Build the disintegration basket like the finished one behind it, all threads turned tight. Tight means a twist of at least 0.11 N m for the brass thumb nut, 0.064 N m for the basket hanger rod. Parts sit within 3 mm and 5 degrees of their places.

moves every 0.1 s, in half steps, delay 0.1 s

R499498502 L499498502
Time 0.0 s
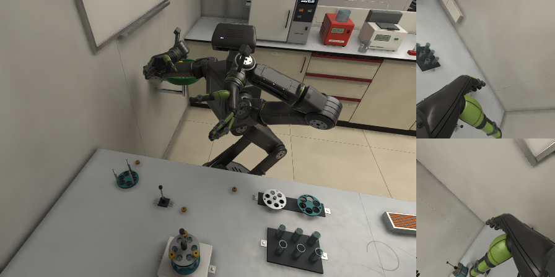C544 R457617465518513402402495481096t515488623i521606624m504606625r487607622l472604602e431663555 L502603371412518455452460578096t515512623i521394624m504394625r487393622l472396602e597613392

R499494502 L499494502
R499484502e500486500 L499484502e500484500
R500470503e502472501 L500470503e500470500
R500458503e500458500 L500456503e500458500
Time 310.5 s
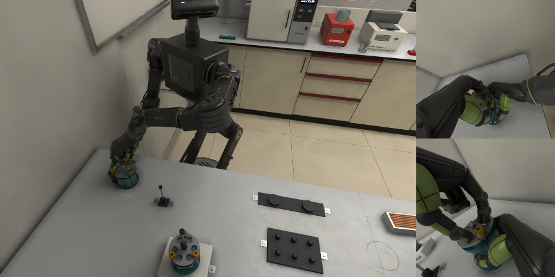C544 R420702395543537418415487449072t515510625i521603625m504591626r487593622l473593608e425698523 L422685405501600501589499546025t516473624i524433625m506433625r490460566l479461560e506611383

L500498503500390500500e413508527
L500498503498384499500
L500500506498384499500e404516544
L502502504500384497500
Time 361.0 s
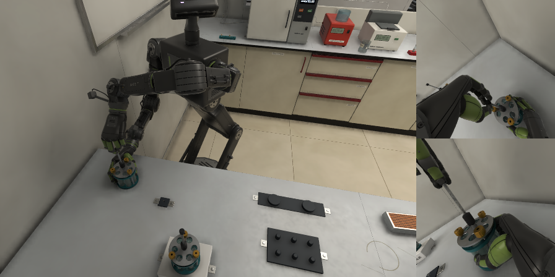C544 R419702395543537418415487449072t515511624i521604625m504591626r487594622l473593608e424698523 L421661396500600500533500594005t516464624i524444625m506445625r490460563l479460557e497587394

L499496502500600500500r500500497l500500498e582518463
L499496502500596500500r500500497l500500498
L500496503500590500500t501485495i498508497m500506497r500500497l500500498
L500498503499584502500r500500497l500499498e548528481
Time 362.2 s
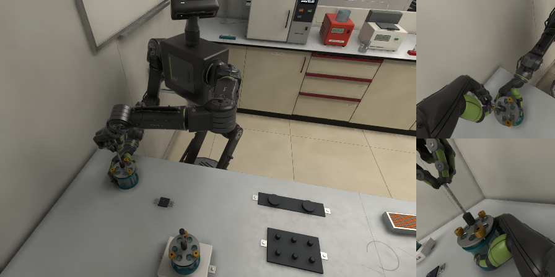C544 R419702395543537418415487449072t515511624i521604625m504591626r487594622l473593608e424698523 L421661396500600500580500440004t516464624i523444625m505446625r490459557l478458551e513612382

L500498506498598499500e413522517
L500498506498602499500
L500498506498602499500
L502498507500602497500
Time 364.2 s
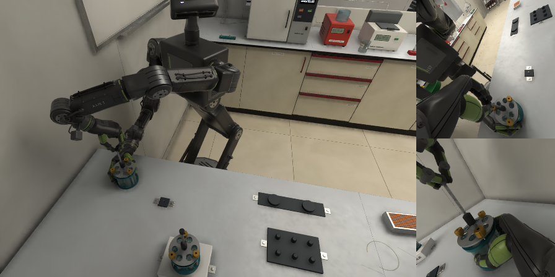C544 R419702395543537418415487449072t515511624i521604625m504591626r487594622l473593608e425697523 L420661396500600500412500453004t515464624i524444626m505446625r490457556l478458551e463601415

L503498503500484500500t500501500i500499500m500499500
L503498503500466500500t500502500i500498500m500498500
L503498503500446500500t500504500i500496500m500496500
L504500501500418500500t500507500i500491500m500491500r500502502l500501502e542514446
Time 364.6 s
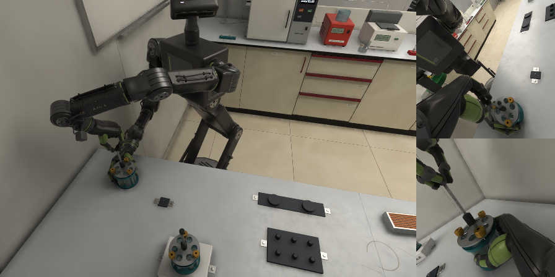C544 R419702395543537418415487449072t515511624i521604625m504591626r487594622l473593608e425697523 L420661396500600500426500433009t515467624i524441626m505443625r490457556l478458551e465603411

L504500501500396500500t500507500i500491499r500501504e576512418
L506498500500386500500t500503500i500495499m501494500r500503504l501502505e604512408
L504496501502384501500i500499500r500501506l500501504e620520411
L502496501500384503500r500501503l500500503e625526423
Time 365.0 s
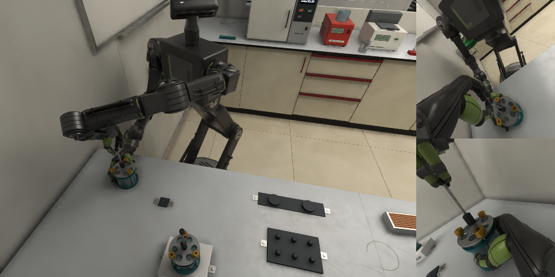C544 R419702395543537418415487449072t515511624i521604625m504591626r487594622l473593608e424698523 L421662396501600500499500400023t515472624i524434625m506435625r490460561l478460556e486605393

L500494500499384502500i500501500r500500502l500500502
L502494501499382502500i500501500r500500502
Rt500524497 L500496503500386503500l500500502e594452486
L500496503500398503500r500500502
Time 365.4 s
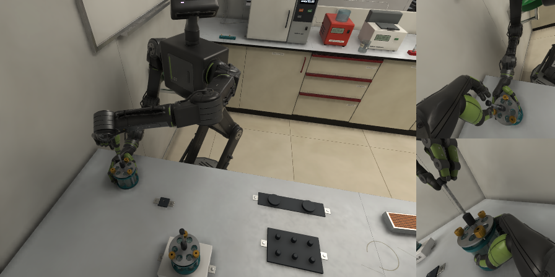C544 R419702395543537418415487449072t515511624i521604625m504591626r487594622l473593608e424697523 L420661396501600500576499435022t515471624i524434625m506435625r490460564l478460558e510601385

L500496503499410502500r500500502l500500501
L500498503499422502500l501501501e513418530
L500498506500438503500
L500498506502452501500
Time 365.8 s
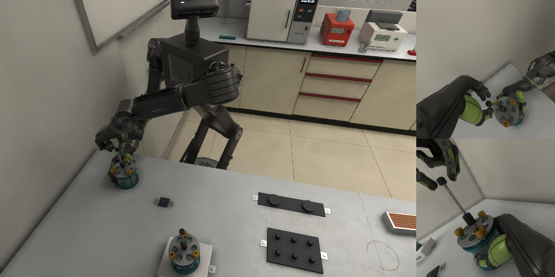C544 R419702395543537418415487449072t515511624i521604625m504591626r487594622l473593608e424697523 L420661396500600500599500488022t515471624i524435625m506435625r490460566l479461559e514584390

L500498503500456500500e464424556
L502496501498456499500e459428562
L500496503500458500500e470454543
L502498504500454500500e478476526
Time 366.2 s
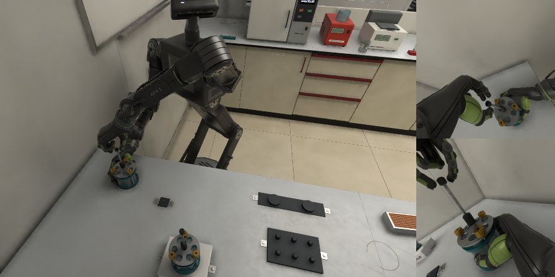C544 R419702395543537418415487449072t515511624i521604625m504591626r487594622l473593608e424697523 L421661396500600500598500521022t515471624i524435625m506435625r490460566l479461559e508571402

L502500501500450500500e478484523
L499496502502450501500e480492514
L500496503502450501500e484506500
L500498503500440500500e482520490
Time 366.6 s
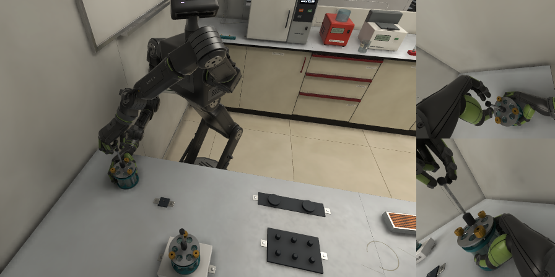C544 R419702395543537418415487449072t515511624i521604625m504591626r487594622l473593608e424697523 L421661396500600500584500555022t515471624i524435625m506435625r490460566l479461559e504569404

L500502503500416500500e465540480
L500498503500394500500e446556477
L502498501500384500500e426552497
L503500503500384500500e421564500
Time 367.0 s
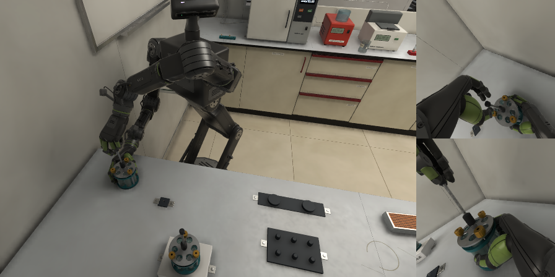C544 R419702395543537418415487449072t515511624i521604625m504591626r487594622l473593608e424698523 L421661395500600500525500597022t515471624i524435625m506435625r490460566l479461559e493578401

L502498504500384500500e422576498
L505500504501388498500
L505502504501406498500
L502500504500430500500e458516527
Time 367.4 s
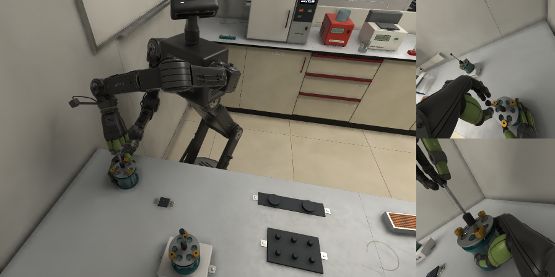C544 R419702395543537418415487449072t515511624i521604625m504591626r487594622l473593608e424697523 L421661396500600500448500585022t515471624i524435625m506435625r490460566l479461559e479590404

L503498503500452500500
L503496503500472500500
L502498501500488500500
hold
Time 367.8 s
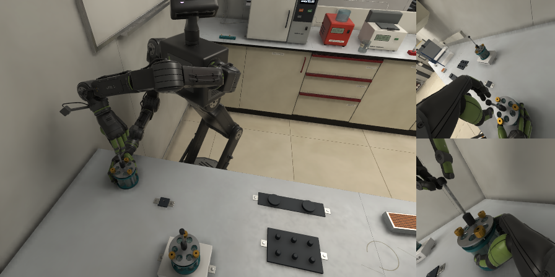C544 R419702395543537418415487449072t515511624i521604625m504591626r487594622l473593608e425697523 L421661396500600500428501570022t515471624i524435625m506435625r490460566l479461559e475592406

hold
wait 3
L502498501502500501500t500497500i500505500m500504500
hold
Lt500497500i500505500m500504500
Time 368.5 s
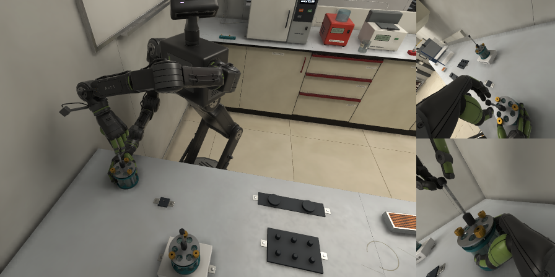C544 R419702395543537418415487449072t515511624i521604625m504591626r487594622l473593608e425697523 L421661396500600500428500570017t515469624i524438625m506437625r490460566l479461559e475592406

Lt500497500i500505500m500504500
Li500505500m500504500
Lt500497501i500506500m500504501
L502498501t500497500i500501499m500505500
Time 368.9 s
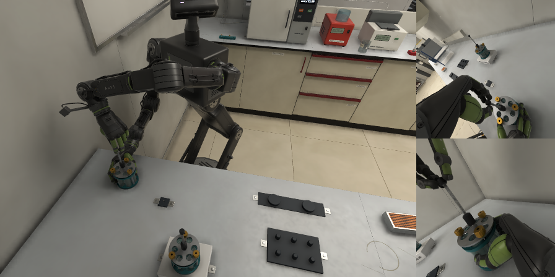C544 R419702395543537418415487449072t515511624i521604625m504591626r487594622l473593608e424697523 L421661396500600500428500570009t515467624i524443626m506442625r490460566l479461559e475592406

Lt500496500i499500499m500505500
Lt500498499i499503499m500501499
Lt501491497i498508498m499504497r500500499l500500499
Lt502485495i498511497m499507496r500500497l500500497
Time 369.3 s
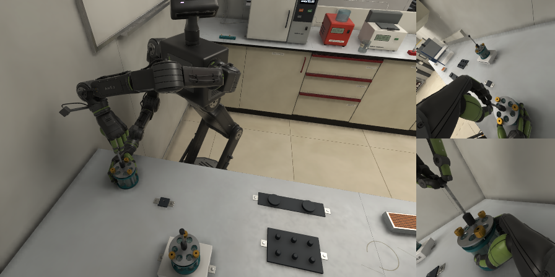C544 R419702395543537418415487449072t515511624i521604625m504591626r487594622l473593608e424697523 L421661396500600500428500570007t515465624i524443626m506443625r490460566l479461559e475592406

L502498501l501500497
Lt501486495r500500497
Lm500505498r500500497l501499498
Ll500500498
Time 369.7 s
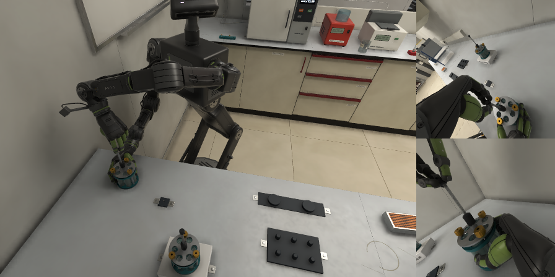C544 R419702395543537418415487449072t515511624i521604625m504591626r487594622l473593608e425697523 L421661396500600500428500570005t515464624i524444626m506445625r490460562l479460556e475592406

Lr500500497l500500498
L502498501500504500500r500500497l500500498
L502498501500510500500
L503498503500520500500r500499498l500499498
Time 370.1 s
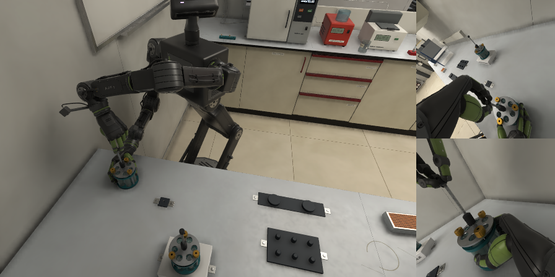C544 R419702395543537418415487449072t515511624i521604625m504591626r487594622l473593608e425697523 L421661396500600500431500572005t515464624i524444626m506445625r490460559l479460553e475592406

L503498503500528500500
L502498501502532501500
L502498501500532500500r499499499l500499499
L502498501500524500500
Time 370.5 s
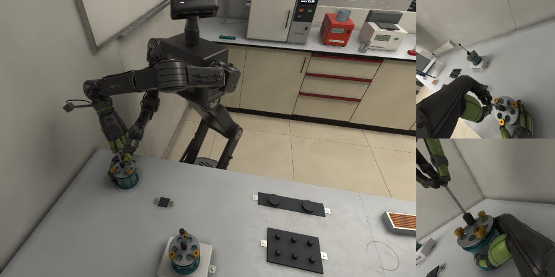C544 R419702395543537418415487449072t515511624i521604625m504591626r487594622l473593608e425697523 L421661396500600501448500586005t515465624i524444626m506445625r490459558l479459552e479590404

L500498503499516502500
L500498503500510500500r500499499
L502498501500506500500
L502498501500504500500e502496501
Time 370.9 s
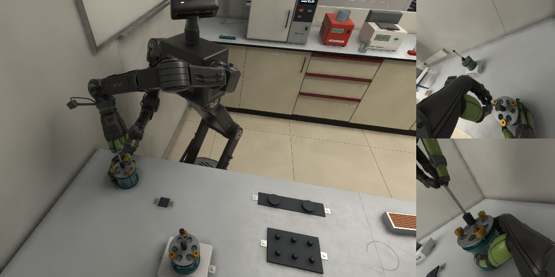C544 R419702395543537418415487449072t515511624i521604625m504591626r487594622l473593608e425697523 L421661396500600500456500590005t515464624i524444626m506445625r490458557l478458551e480589403

L502496501500504500500t500485495i498510496r500499499l500500499e503494503
L500496503500506500500m500505497e503496500
L502498501500506500500t500484494m500506497e504498498
L502498501499508502500
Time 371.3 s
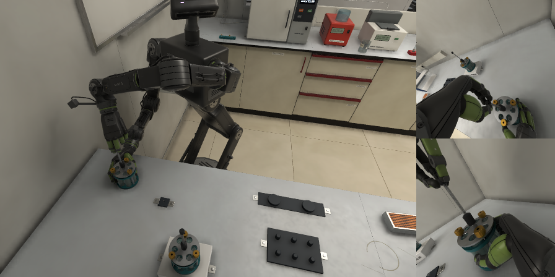C544 R419702395543537418415487449072t515511624i521604625m504591626r487594622l473593608e425697523 L421661396500600501460500592004t515464624i525445625m506445624r490457556l478458551e481588403

L503496503499512502500t500483494i497510496
L502496501500510500500
L502496501500506500500
L502498501500506500500
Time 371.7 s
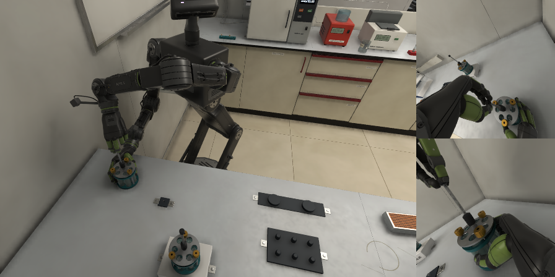C544 R419702395543537418415487449072t515511624i521604625m504591626r487594622l473593608e424698523 L421661396500600500466500594004t515464624i524444626m506445624r490457556l478458551e482587403

L502498501500506500500t500482493i497512496m500507497
Rt499524497 L502496501500504500500t500481493
L502496501500506500500i497512495
L502498501500510500500
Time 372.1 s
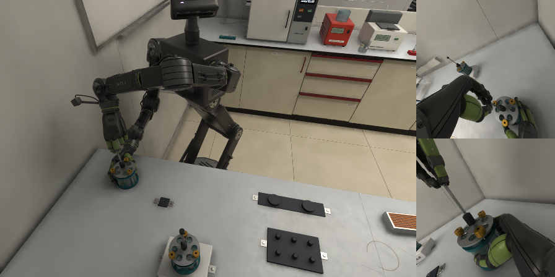C544 R419702395543537418415487449072t515511624i521604625m504591626r487594622l473593608e425698523 L421661396500600500470500595004t515464624i524444626m506445625r490457556l478458551e483587402

L502498501500512500500
L500496503500514500500
L500496503502514501500
L502498501502510501500
